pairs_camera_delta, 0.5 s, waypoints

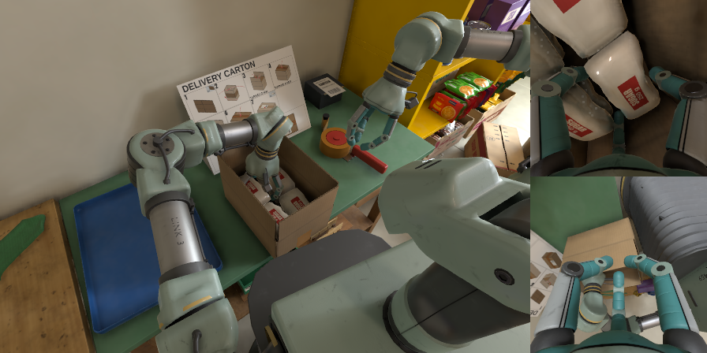R 224 -86 675, -33 76 56, -14 55 -83, 20, tips 0 -18 146, 16 9 147, -15 9 147. L -27 36 833, -19 65 74, -79 34 -51, 95, tips 0 56 147, 48 -27 146, -48 -27 146. Base. Camera 733, -2 -63 -78

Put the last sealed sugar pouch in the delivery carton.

R: position x=+0 y=+0 z=+0 rotation rx=+0.0 ry=+0.1 rz=-0.1 thumb thumb_x=+0 thumb_y=+0 thumb_z=+0 index index_x=+0 index_y=+0 index_z=+0 middle middle_x=+0 middle_y=+0 middle_z=+0 | L: position x=+1 y=+0 z=+0 rotation rx=-0.1 ry=-0.1 rz=+0.1 grip=+11 thumb thumb_x=+0 thumb_y=+0 thumb_z=+0 index index_x=+7 index_y=-5 index_z=-1 middle middle_x=-7 middle_y=-5 middle_z=-1 | base forward=+0 left=+0 turn_left=+0.0
